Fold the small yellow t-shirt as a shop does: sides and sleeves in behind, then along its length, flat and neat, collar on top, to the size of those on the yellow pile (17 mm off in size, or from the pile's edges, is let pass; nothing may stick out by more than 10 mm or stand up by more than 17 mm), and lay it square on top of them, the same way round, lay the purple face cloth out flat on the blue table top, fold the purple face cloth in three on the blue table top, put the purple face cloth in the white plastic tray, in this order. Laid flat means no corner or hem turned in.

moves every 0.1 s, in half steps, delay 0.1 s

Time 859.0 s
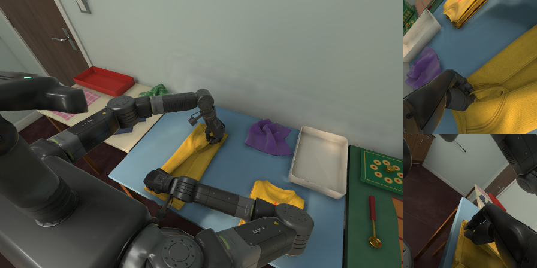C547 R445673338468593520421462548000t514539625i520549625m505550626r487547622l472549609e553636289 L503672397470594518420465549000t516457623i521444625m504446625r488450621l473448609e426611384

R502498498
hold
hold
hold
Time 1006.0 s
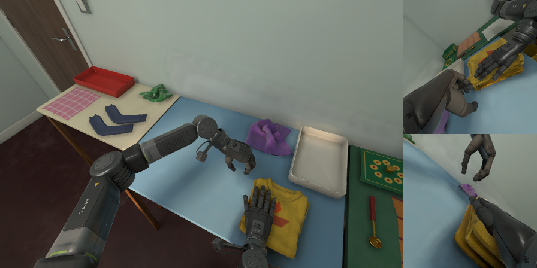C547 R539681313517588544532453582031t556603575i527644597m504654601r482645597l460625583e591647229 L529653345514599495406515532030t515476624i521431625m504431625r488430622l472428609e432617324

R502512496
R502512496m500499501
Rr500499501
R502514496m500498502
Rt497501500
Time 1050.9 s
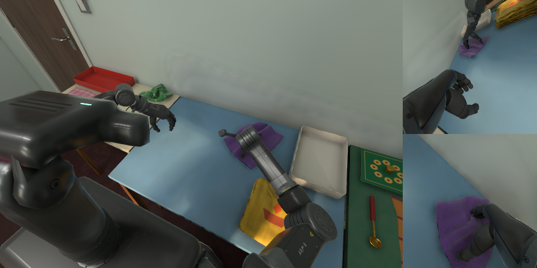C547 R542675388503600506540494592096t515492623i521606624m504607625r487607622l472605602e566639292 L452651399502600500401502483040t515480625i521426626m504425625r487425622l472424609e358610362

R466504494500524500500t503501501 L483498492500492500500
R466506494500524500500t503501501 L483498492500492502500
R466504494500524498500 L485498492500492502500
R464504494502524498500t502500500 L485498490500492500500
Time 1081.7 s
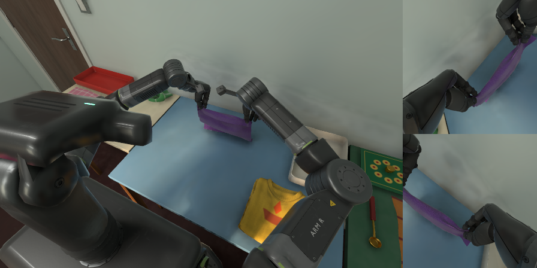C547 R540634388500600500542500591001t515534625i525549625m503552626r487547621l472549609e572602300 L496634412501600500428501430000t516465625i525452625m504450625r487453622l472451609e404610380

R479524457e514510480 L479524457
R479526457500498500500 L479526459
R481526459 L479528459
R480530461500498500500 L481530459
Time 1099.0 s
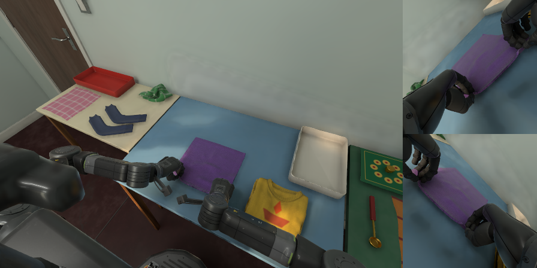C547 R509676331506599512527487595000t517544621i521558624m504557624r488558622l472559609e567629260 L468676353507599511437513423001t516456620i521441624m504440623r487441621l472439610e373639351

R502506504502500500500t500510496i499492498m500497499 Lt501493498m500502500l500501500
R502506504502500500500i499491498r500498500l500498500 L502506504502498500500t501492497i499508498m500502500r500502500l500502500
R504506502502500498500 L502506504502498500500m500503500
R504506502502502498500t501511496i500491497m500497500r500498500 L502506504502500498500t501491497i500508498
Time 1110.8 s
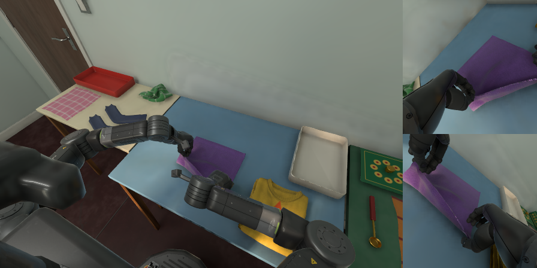C547 R506668333500600500556500583038t515520624i521573625m504573625r487574621l472575609e562624274 L477662371492599486438484423000t516454622i521446625m504443625r487448622l473447610e387627359

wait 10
R498512500
R498526500
R496532498
R496526498
R498516500
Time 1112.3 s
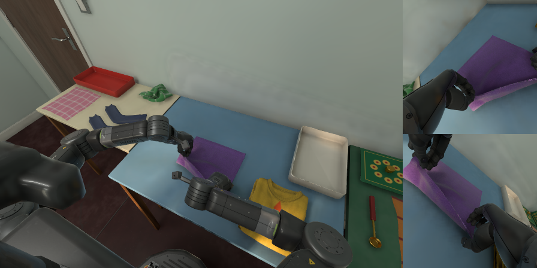C547 R506673333500600500556500583038t515520624i521573625m504573625r487574621l472575609e561627274 L477662371492599486438484423000t516454622i521446625m504443625r487448622l473447610e387627359

R500508500
hold
hold
hold
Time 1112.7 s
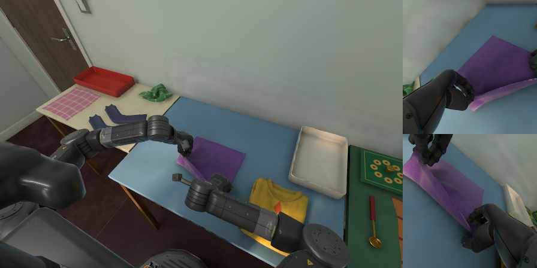C547 R505675333500600500556500583038t515520624i521573625m504573625r487574621l472575609e561628273 L477662371492599486438484423000t516454622i521446625m504443625r487448622l473447610e387627359

Rt500506500i500495500m500495500r500495500l501494500
hold
Ri500495500m500495500r500495500l500494500
Rt500505500i500495500m500495500r500495500l500495500
Rt500504500i500495500m500495500r500495500l500495500
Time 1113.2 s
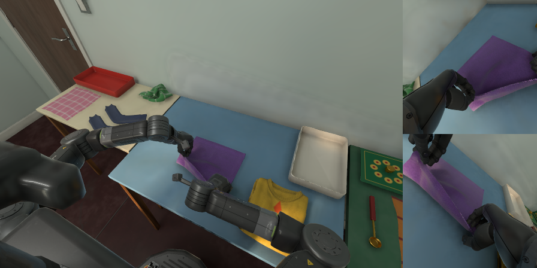C547 R505675333500600500556500583025t515527624i521567625m504567625r487568621l472568609e561628273 L477662371492599486438484423000t516454622i521446625m504443625r487448622l473447610e387627359

Rt500504500i500495500m500495500r500495500l500495500
Rt500504500i500495500m500495500r500495500l500495500
Rt500504500i500495500m500495500r500495500l500495500
Rt500505500i500495500m500495500r500495500l500495500
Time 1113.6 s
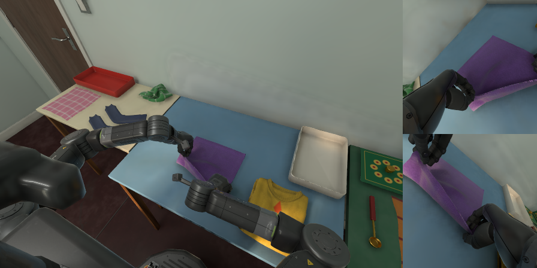C547 R505675333500600500556500583014t515532625i521560625m504561625r487561621l472562609e561628273 L477662371492599486438484423000t516454622i521446625m504443625r487448622l473447610e387627359

Rt500505500i500495500m500495500r500495500l500495500
Rt500505500i500495500m500495500r500495500l500495500
Rt500505500i500494500m500495500r500495500l500495500
Rt500505500i500494500m500495500r500495500l500495500
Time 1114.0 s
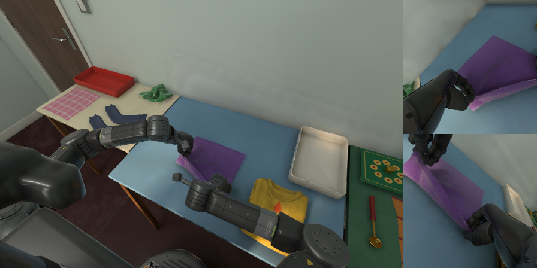C547 R505675333500600500556500583003t515537625i521555626m504555626r487555622l472555609e561628273 L477662371492599486438484423000t516454622i521446625m504443625r487448622l473447610e387627359

Rt500506500i500493499m500494500r500495500l500495500
Rt500508499i499493498m500494499r500495500l501495500
Rt500506499i499495499m500497499r500495500
Rt501515495i499491497m500495497
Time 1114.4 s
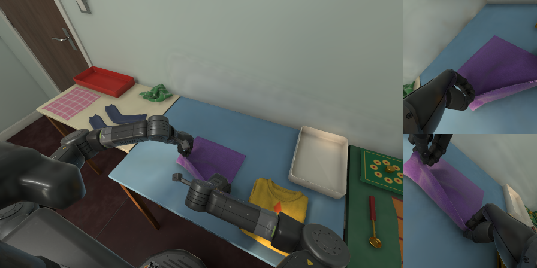C547 R505675333500600500556500583002t515536626i522553627m504553627r487549622l472549609e561628273 L477662371492599486438484423000t516454622i521446625m504443625r487448622l473447610e387627359

Rt502523492i498486495m501493496
Rt503528488i498484493m501491495
Rt503528489
hold
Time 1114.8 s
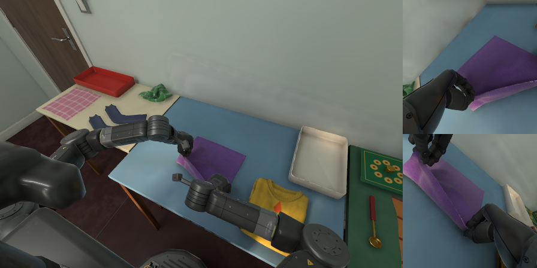C547 R505675333500600500556500583000t515538626i522553626m504553627r487547622l473549609e561628273 L477662371492599486438484423000t516454622i521446625m504443625r487448622l473447610e387627359

R500498500
hold
R500498502
hold
R500498500
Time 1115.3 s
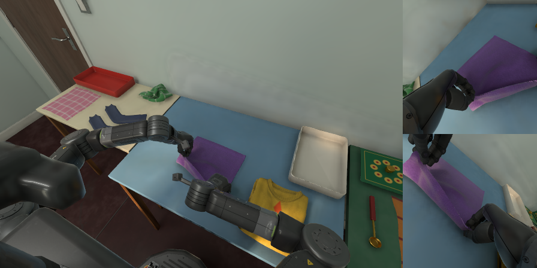C547 R506675333500600500556500583000t515538626i522553626m504553627r487547622l473549609e561628274 L477662371492599486438484423000t516454622i521446625m504443625r487448622l473447610e387627359

hold
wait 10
R505488505498494500500
R513480510498486502500
R516474514498482502500 L500500498
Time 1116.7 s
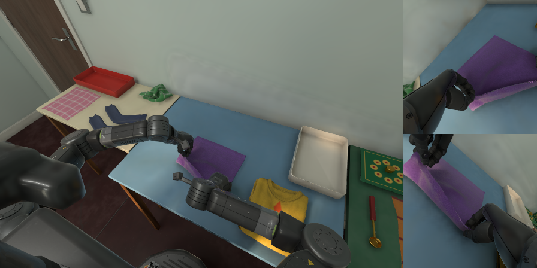C547 R507673334500600499552501585000t515538626i522553626m504553627r487547622l473549609e562626273 L477662371492599486438484423000t516454622i521446625m504443625r487448622l473447610e387627359

R517476512496482502500
R516478514496482502500e515472490
R516480516496484504500e515472490 L500498500498500500500
R518480520495486505500
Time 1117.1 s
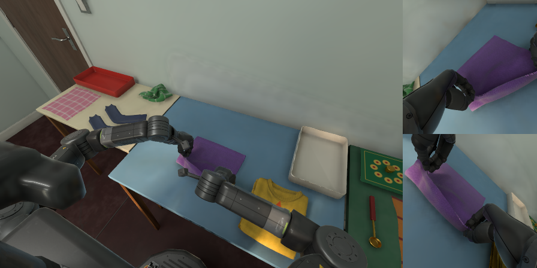C547 R510669338499600496542504591000t515538626i522553626m504553627r487547622l473549609e565621270 L477663371492599485438484423000t516454622i521446625m504443625r487448622l473447610e387628359

R518480522495486505500
R518486522493486505500
R518490522493486505500 L500498500
R517492524493488505500 L502498502498500502500
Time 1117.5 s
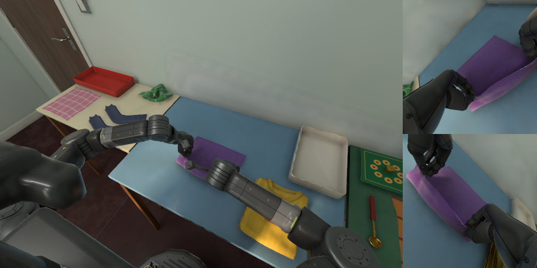C547 R514666342495599491532510594000t516538626i522553626m504553627r487547622l473549609e567618269 L477662371492599485438483423000t516454622i521446625m504443625r487448622l473447610e388628359

R517496524491490505500 L501500506
R517498526489492507500 L503502508496500502500
R517500526491492507500 L505504511496500504500
R515502526491494507500 L508508515494500503500
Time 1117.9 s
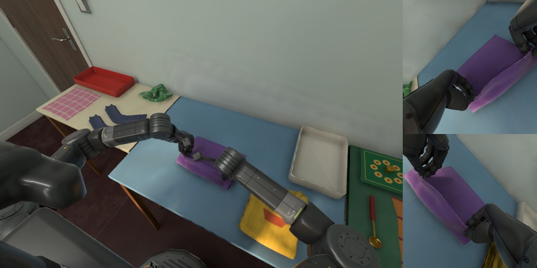C547 R517666347492598484526518595000t516538626i522553626m504553626r487547622l473549609e566617271 L477663373491598482438480424000t516454622i521446625m504443625r487448622l473447610e389627360

R513506524491496505500 L510510517494502503500
R513510524491496505500 L510514521492500503500
R515514524491498505500 L511516523494500503500
R513514524491498505500 L511516523494500503500
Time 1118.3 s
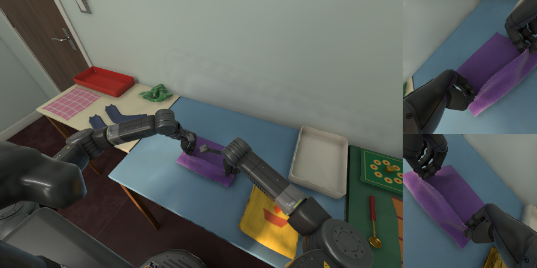C547 R520669352489597477522525594000t516538626i522553626m504553626r487547622l473549609e564617274 L480666377488597477439475425000t516454622i521446625m504444625r487448622l473447610e393628360

R512512521493498505500 L512516521494500503500
R512512520493498505500 L512516521493500505500
R512512520494500503500 L512516521493500505500
R512512520494500503500e488496519 L510518521492500503500
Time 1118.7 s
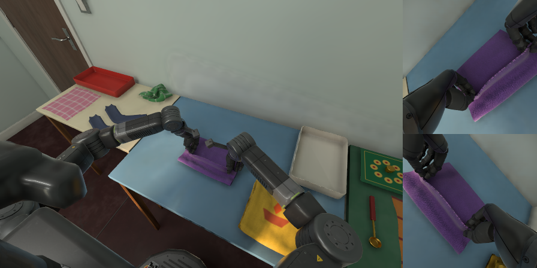C547 R522671357486595472520531593000t516538626i522553626m504553626r487547622l473549609e562618277 L482670381485595472439469427000t516454622i521446625m504444625r487448622l473447610e398628360

R508510517494500503500 L510518519494500503500
R505506511 L505510513496500502500
hold
R500498498500500500500
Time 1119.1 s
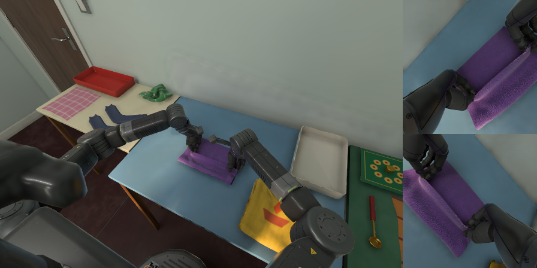C547 R524673359484594469520534592000t516538626i522553626m504552626r487547622l473549609e560618280 L483673384484593468440465428000t516454621i521446625m504444625r487448622l473447610e401628360

hold
hold
R500498500
hold
hold
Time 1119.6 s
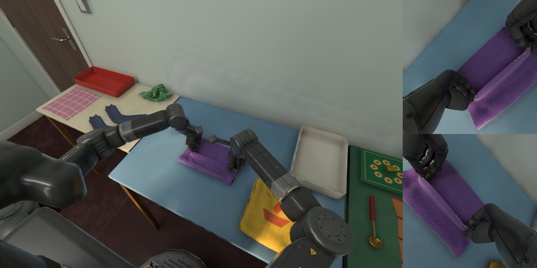C547 R524673359484594469520534592000t516538626i522553626m504552626r487547622l473549609e560618280 L483672384484594468440465428000t516454621i521446625m504444625r487448622l473447610e401628360

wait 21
R500496500502500498500t502526489i498484494m500492496 L500496498502500500500
R500494500t501516494i499492497m500499498r500506501l498506501 L500496500504500498500t501497498i500502498m500500499r500495500l499495500
R500492500504502496500t500499498i499507500m500510499r500514501l498514501 L500494500506500499500t500512502i500492500m500492500r500488500l499489500
R500490500506500497500t499488498i499516499m501516500r500517500l499521501 L500494500506498497500t499521503i500485501m500488501r500484500l499487500
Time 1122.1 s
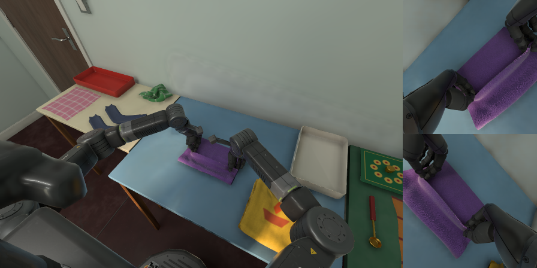C547 R524673360485594470520533592001t516536626i522552626m504553625r487550622l472552610e560617280 L483672384484594470440467427000t516454621i521445624m504443624r487446622l472444610e400628360

R502490502506500497500t500486499i499518499m500515500r500516499l501515499 L500492500506498497500t499522503m500488501l501487500
R502490502504500498500i500513499r500511499 L500492502504500496500t499513502m500494501r500493500l501492500
R502490502504500498500t500495500i500505500l501504499 L502492502504500498500t500504500m500498500l501495500
R502490502506500497500r500502500 L502492502504500498500
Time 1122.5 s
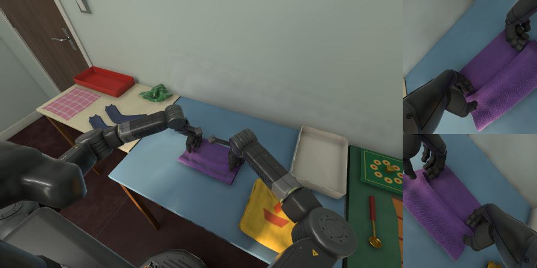C547 R524671360486595473521529593031t515524624i521570625m504569625r487569621l472569609e561617279 L484671385486595474439471426030t515476625i521431625m504431626r487431622l473430610e399628360

R502490502t500501500i500499500 L502490500506500497500
R502492502504500496500 L500490502506500497500
R502490504504500496500 L500490502504500496500
R502490504506500497500 L500492502504500496500
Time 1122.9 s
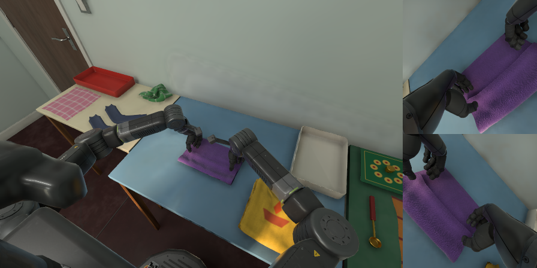C547 R525670362489597477522525594030t515524624i521570625m504570625r487570621l472572609e561616279 L484670386488597477439475425030t515475624i521431625m504431625r487431622l473428610e399628360

hold
L500496500502500500500
hold
hold
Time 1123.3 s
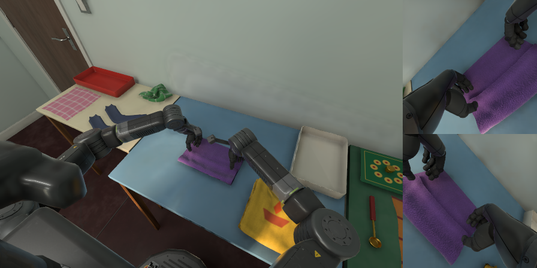C547 R525669362490597479522523595030t515525624i521569625m504570625r487570621l472572609e561616278 L484669386489597479439477424030t515475624i521431625m504431625r487431622l473428610e398628360

hold
R503482508506502497500 L503482506506500497500
R510468517513504493500 L508468515513500491500
R513468526515504492500 L514468522515500490500
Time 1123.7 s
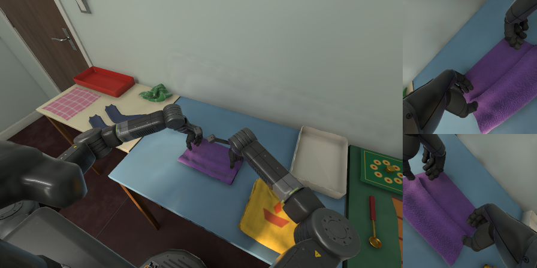C547 R526666364491598483523519595030t515525624i521569625m504570625r487570621l472572609e562615278 L485666388491598483438481424030t515475624i521431625m504431625r487431622l473428610e398627360

R517480530515504492500 L515480526515502492500
R518488534513504493500 L517488530513502493500
R520492537513504493500 L518492536513500493500
R520496537511504493500 L518498536513500493500e512494501
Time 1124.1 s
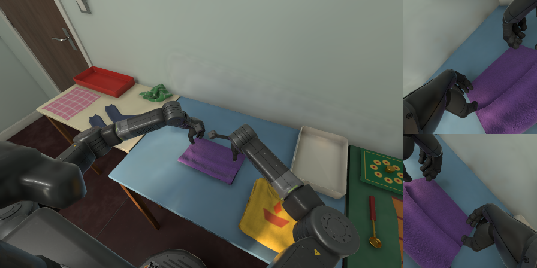C547 R530664371496600492527509596030t515525624i521569625m504570625r487570621l472572609e561615280 L489664395496600492437491423030t515475624i521431625m504431625r487431622l473428610e399626360

R518502534511504493500 L518502532511500495500
R518510534511502495500 L518510532511500495500
R517516530509502495500 L519514530509500495500
R512512518 L510512519
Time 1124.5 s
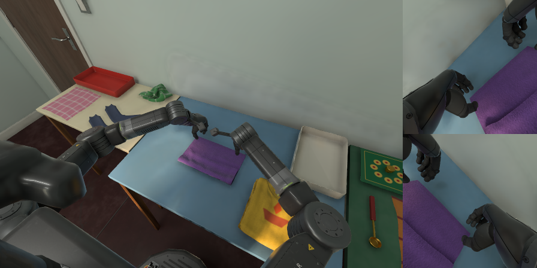C547 R534666379499600499529501596030t515525624i521569625m504570625r487570621l472572609e558616283 L493666402499600499437499422030t515475624i521431625m504431625r487431622l473428610e402626360

R503504506502502498500 L503504506
hold
hold
hold
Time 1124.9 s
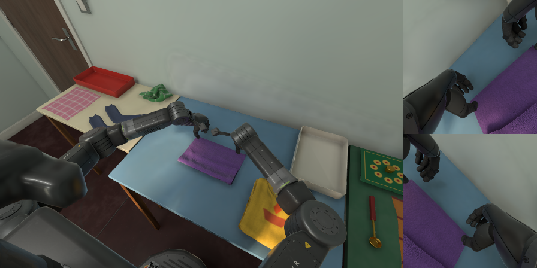C547 R535666380500600500530500596030t515525624i521569625m504570625r487570621l472572609e558617283 L493667403500600500437500423030t515475624i521431625m504431625r487431622l473428610e403626360

L500498498
R500498498
L500496498
L500496498
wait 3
R500516498 L500514500
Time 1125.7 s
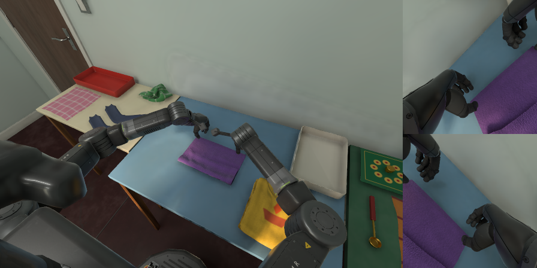C547 R535667380500600500530500596030t515525624i521569625m504570625r487570621l472572609e558617283 L494666403500600500437500422030t515475624i521431625m504431625r487431622l473428610e403626360

R500532498e496510504 L500532502
R498540498 L500540500
R498532500 L500534500
R498522498 L500520500
